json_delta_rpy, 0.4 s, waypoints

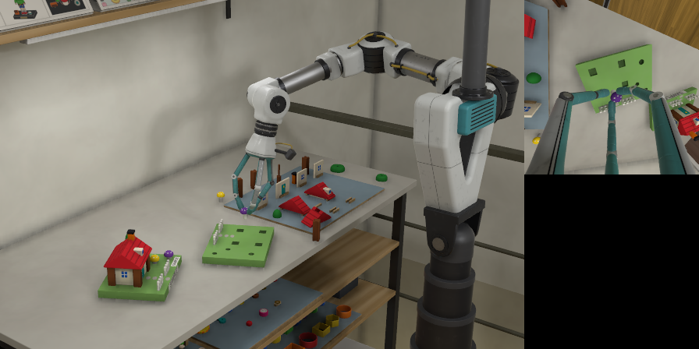R 522 153 101, 5 26 -96, 17 95 26, 18, tips 0 -11 199, 15 8 200, -15 9 201. Base. Camera -842 1636 1001, 62 -69 -37, -75 -66 0

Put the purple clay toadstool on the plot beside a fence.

{"arm": {"position": {"x": -8.1, "y": 108.9, "z": -26.7}, "rotation": {"roll": 7.3, "pitch": -1.6, "yaw": 4.0}, "grip": 0.02, "thumb": {"thumb_x": 0.0, "thumb_y": -0.8, "thumb_z": 0.1}, "index": {"index_x": -8.1, "index_y": -0.9, "index_z": -2.1}, "middle": {"middle_x": 8.0, "middle_y": -1.7, "middle_z": -2.1}}, "base": {"forward": 0.1, "left": -0.1, "turn_left": 0.0}}
